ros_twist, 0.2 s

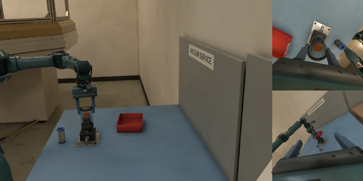R 399 -40 284, 56 83 -8, 74 -54 -40, 110. L 516 344 147, 0 0 -100, -70 -71 0, 57. Base. Camera 1398 -575 596, -52 81 -27, 84 54 -3

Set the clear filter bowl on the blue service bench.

right_twist: {linear: {x: 0.000, y: 0.000, z: 0.000}, angular: {x: 0.00, y: 0.00, z: 0.00}}
right_gripper: {position: 0.110}
left_twist: {linear: {x: 0.000, y: 0.000, z: 0.118}, angular: {x: 0.00, y: 0.00, z: -0.67}}
left_gripper: {position: 0.048}
cmd_vel: {linear: {x: 0.000, y: 0.000}, angular: {z: 0.00}}
